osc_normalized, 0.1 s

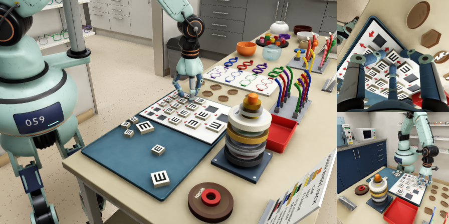R 239 489 29, 0 0 -100, 83 56 0, 39, tips 0 -27 146, 24 14 146, -24 14 146. Base. Camera 905 -59 485, -70 48 -52, 57 82 -2

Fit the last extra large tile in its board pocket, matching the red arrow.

[0.000, 0.000, 0.019, 0.000, 0.000, 0.000, 0.46, 0.000, 0.000, 0.000, 0.000, 0.000, 0.000, 0.000, 0.000, 0.000, 0.000, 0.000, 0.000]
